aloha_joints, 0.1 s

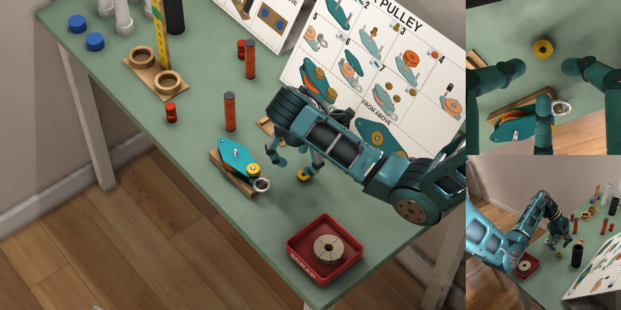R joints -10 16 90 -39 -95 -110, 491 6 71, 0 0 -100, -39 92 0, 43, tips 0 -30 152, 26 15 153, -26 15 153. Torso joints 706. Base. Camera -105 724 1316, 45 -41 -80, -70 -71 -3
[-0.183, 0.284, 1.572, -0.680, -1.655, -1.912, 0.29, 0.000, -0.030, 0.152, 0.026, 0.015, 0.153, -0.026, 0.015, 0.153, 0.706, 0.000, 0.000, 0.000]

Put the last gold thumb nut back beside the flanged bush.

[-0.165, 0.246, 1.606, -0.665, -1.603, -1.977, 0.29, 0.000, -0.030, 0.153, 0.026, 0.015, 0.153, -0.025, 0.015, 0.153, 0.706, 0.000, 0.000, 0.000]
